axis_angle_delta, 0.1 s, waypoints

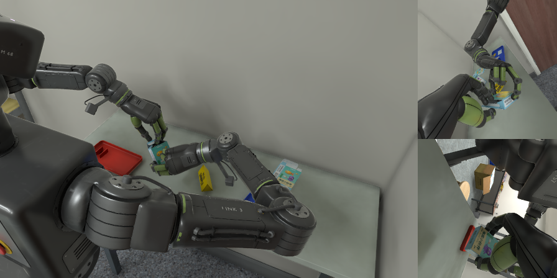R 390 -80 90, 36 80 -48, -91 41 0, 51, tips 16 14 125, 24 80 126, 6 80 126, -10 43 56, -22 42 51. L 406 -33 150, 8 -16 -98, -14 98 -17, 12, tips 15 -33 124, 24 -60 125, 6 -60 125, -10 -40 66, -22 -39 59. Base. Camera -195 -481 773, 70 31 -65, 42 -91 1

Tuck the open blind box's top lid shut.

right position: 0.0 -0.1 0.0; gripper: 3.7; thumb: 0.1 1.8 -0.3; index: -0.1 -0.9 -0.1; middle: 0.1 -0.8 -0.2; ring: 0.0 0.0 0.0; little: 0.0 0.0 0.0
left position: -0.1 -0.1 0.0; rotation: -0.48 0.85 -0.22 1.1; gripper: 1.2; thumb: 0.0 0.0 0.0; index: 0.0 0.1 0.0; middle: 0.0 0.0 0.0; ring: 0.0 0.0 0.0; little: 0.0 -0.1 0.0
base: -0.1 0.0 0.0
